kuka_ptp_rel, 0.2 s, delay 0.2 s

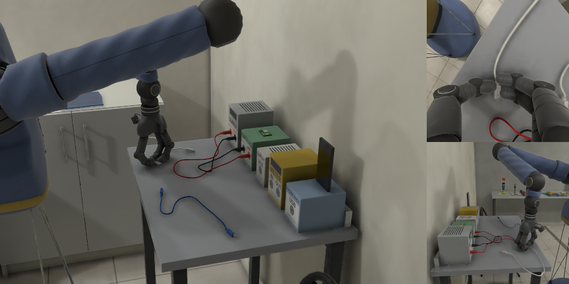R joints 108 8 -111 124 -67 5 173, 519 83 2, 1 -3 -100, 86 50 0, 1, tips 0 -14 157, 15 5 159, -15 15 160. Torso joints 573. Camera 181 -1455 778, 31 86 -41, 94 -34 0

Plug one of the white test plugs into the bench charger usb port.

GRIP(0.0)
SET_thumb({thumb_x 0.0, thumb_y -3.8, thumb_z 3.7})
SET_index({index_x 0.0, index_y 2.9, index_z 2.5})
SET_middle({middle_x 0.0, middle_y 3.8, middle_z 2.4})
